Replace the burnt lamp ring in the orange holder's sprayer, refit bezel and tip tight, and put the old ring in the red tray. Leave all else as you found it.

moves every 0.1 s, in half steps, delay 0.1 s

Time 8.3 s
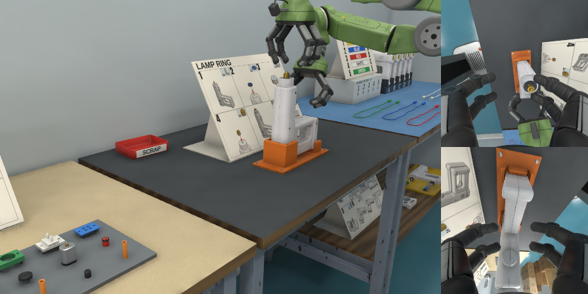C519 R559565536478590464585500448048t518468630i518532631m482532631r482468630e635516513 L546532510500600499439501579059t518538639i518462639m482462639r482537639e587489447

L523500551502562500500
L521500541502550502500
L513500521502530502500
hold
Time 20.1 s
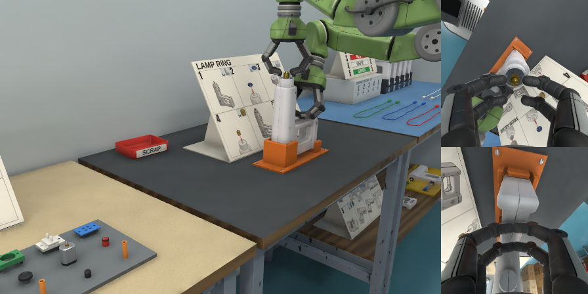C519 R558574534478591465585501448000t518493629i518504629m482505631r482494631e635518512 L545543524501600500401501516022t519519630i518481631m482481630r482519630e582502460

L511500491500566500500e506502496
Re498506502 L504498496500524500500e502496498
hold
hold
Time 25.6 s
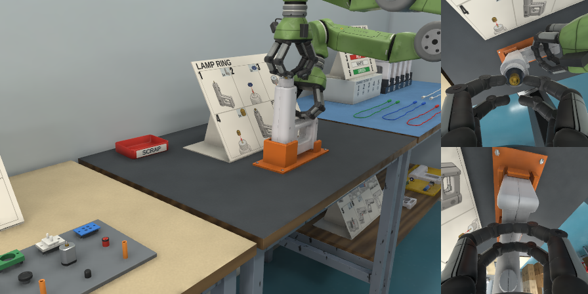C519 R558574534478591465585501448000t518493629i518504629m482505631r482494631e635519512 L545543515500600500593500537025t519520631i518479630m482484630r482516630e586491450

L484500499500616500500
L484498503500616500500
L486500507500616500500i500501500
L489500511500616500500
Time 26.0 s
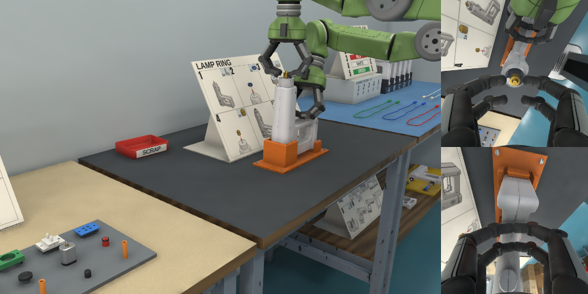C519 R558574534478591465585501448000t518493629i518504629m482505631r482494631e635518512 L542543516500600500588500453023t519519631i518480630m482481630r482519630e584495452

L491500513500616500500
L495498512500616500500
L499498514502616500500
L503498516502616500500
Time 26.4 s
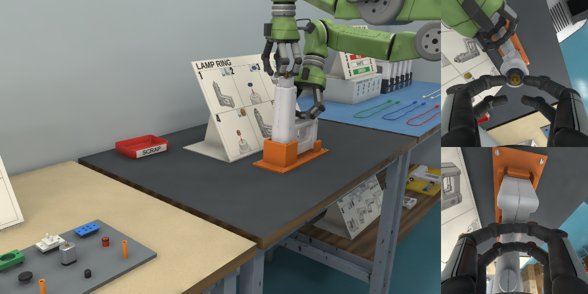C519 R558574534478591465585501448000t518493629i518504629m482505631r482494631e635518512 L540543519500600500521499402023t519519631i518481630m482481630r482519630e581496456

L505498516500614500500
L509498513500616500500
L513500509500616500500
L514500507502616500500
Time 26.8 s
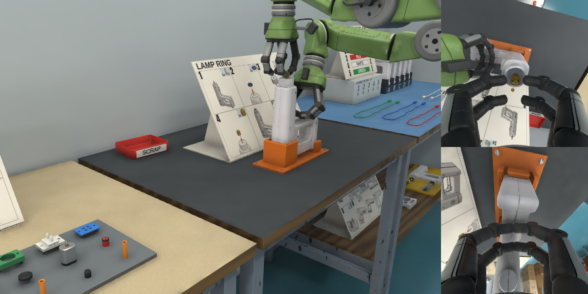C519 R558574534478591465585501448000t518493629i518504629m482505631r482494631e635518512 L540543522501600500439500420022t519519631i518481630m482481630r482519630e581498459

L516498505502616500500
L518498503500616502500
L520498499500614502500
L518500493500616500500
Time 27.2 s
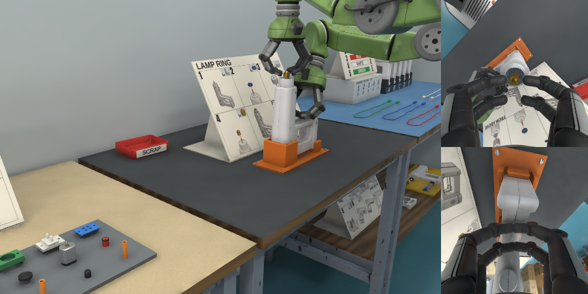C519 R558574534478591465585501448000t518493629i518504629m482505631r482494631e635518512 L544543524500600500400500495022t519519631i518481630m482481630r482519630e582501460

L515502491500608500500e506510496
Re498506502 L510500493500568500500e504498496
L506500496500524500500
hold
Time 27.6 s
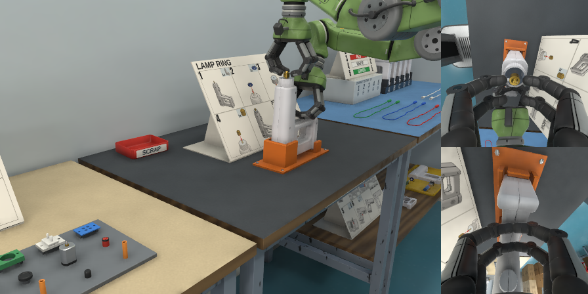C519 R558574534478591465585501448000t518493629i518504629m482505631r482494631e635518512 L547543523500600500421500562022t519519631i518481630m482481630r482519630e584503459

hold
L500498498t500497500i500502501m500502501r500498501
Lt500495500i500504501m500504501r500495501
Lt500495500i500505500m500505500r500495500
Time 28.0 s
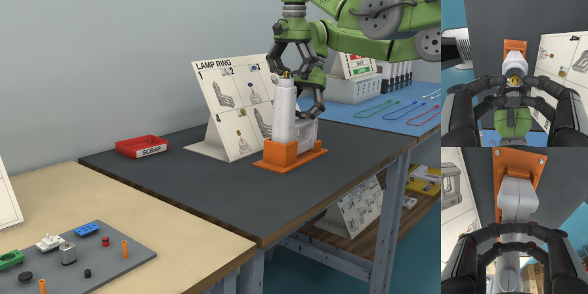C519 R558574534478591465585501448000t518493629i518504629m482505631r482494631e635519512 L547543523500600500422500563020t519518631i518482631m482482631r482518631e584503459

Lt500496500i500505500m500505500r500495500
Lt499500500i500506500m500505500r500494500
Lt500502500i500501500m500505500r500495500
Lm500505500r500495500
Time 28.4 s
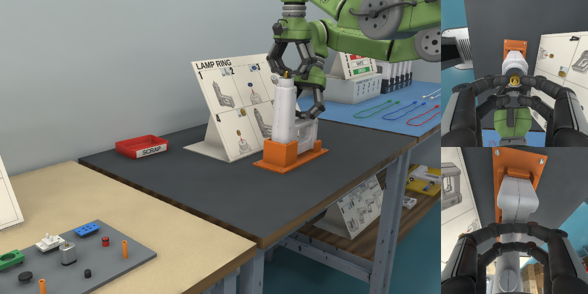C519 R558574534478591465585501448000t518493629i518504629m482505631r482494631e635519512 L547543523500600500422500563013t518515631i518486632m482488631r482512631e584503459

Lm500505500r500494500
Li500500499m500505500r500495500
Lt500497499i500504498m500502498r500498498
Lt500493497i500510495m500507495r500493495
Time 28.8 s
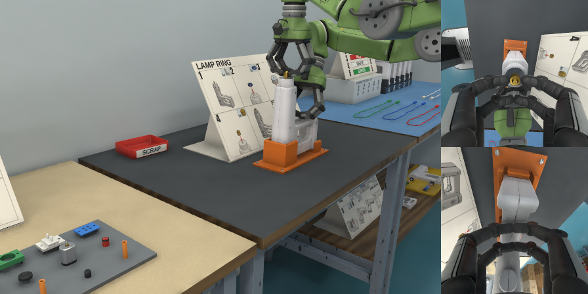C519 R558574534478591465585501448000t518493629i518504629m482505631r482494631e635519512 L547543523500600500422500562015t519517631i518486631m482493631r482507631e584503459

Lt500489494i500516491m500513490r500488490
L500498498500492500500t500489494i500517490m500514490r500486490
L494498500500452500500t500489494i500517490m500515491r500486491
L486498503500410500500
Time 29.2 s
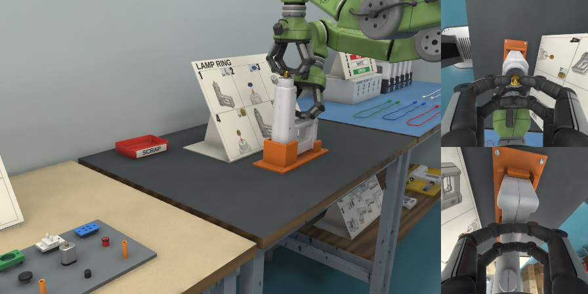C519 R558574534478591465585501448000t518493629i518504629m482505631r482494631e635519512 L547543523500600500418500557010t519514630i518488630m482494629r482506629e584503459

L482498501500390500500
L482498499500384500500
L482498493500382500500
L483498489500384500500
